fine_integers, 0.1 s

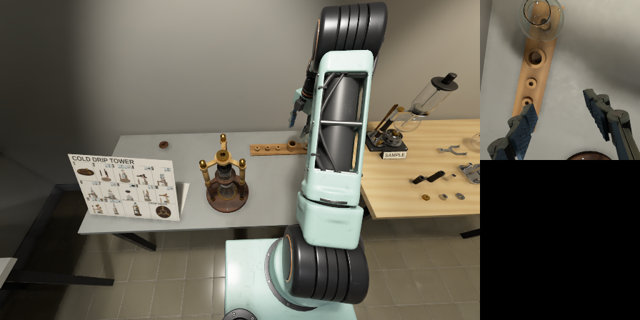R 588 -150 965, -1 0 -100, -87 -49 0, 68. Base. Camera -8 133 1575, 58 -2 -82, -4 -100 0
58850,-15001,96460,27125,-15797,-69,6785,0,0,0

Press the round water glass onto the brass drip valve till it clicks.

61304,-19190,94360,27112,-15818,64,6785,0,21,0
